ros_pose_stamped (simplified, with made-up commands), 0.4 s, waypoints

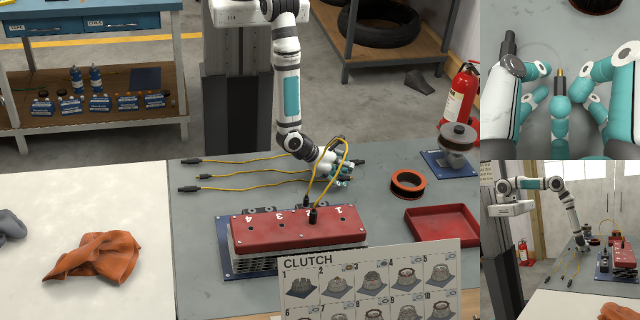R 548 271 20, 2 76 -65, 57 -54 -61, 35, tips 0 -31 147, 26 -8 108, 15 20 147, 12 -17 93, -23 -7 147. Base. Camera 1893 -260 1164, -79 11 -61, 14 99 0
pose: {position: {x: 0.5483, y: 0.2711, z: 0.0197}, orientation: {x: -0.868, y: -0.270, z: -0.133, w: 0.395}}
gripper: {position: 0.0351}
thumb: {thumb_x: 0.0000, thumb_y: -0.0309, thumb_z: 0.1469}
index: {index_x: 0.0257, index_y: -0.0081, index_z: 0.1085}
middle: {middle_x: 0.0149, middle_y: 0.0200, middle_z: 0.1467}
ring: {ring_x: 0.0122, ring_y: -0.0169, ring_z: 0.0930}
little: {little_x: -0.0234, little_y: -0.0073, little_z: 0.1466}
base: {forward: 0.0000, left: 0.0000, turn_left: 0.000}

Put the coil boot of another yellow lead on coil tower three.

pose: {position: {x: 0.5481, y: 0.2714, z: 0.0193}, orientation: {x: -0.868, y: -0.271, z: -0.133, w: 0.395}}
gripper: {position: 0.0313}
thumb: {thumb_x: 0.0000, thumb_y: -0.0315, thumb_z: 0.1474}
index: {index_x: 0.0257, index_y: -0.0082, index_z: 0.1084}
middle: {middle_x: 0.0079, middle_y: 0.0120, middle_z: 0.1467}
ring: {ring_x: 0.0122, ring_y: -0.0168, ring_z: 0.0930}
little: {little_x: -0.0132, little_y: -0.0043, little_z: 0.1465}
base: {forward: -0.0001, left: 0.0000, turn_left: 0.000}
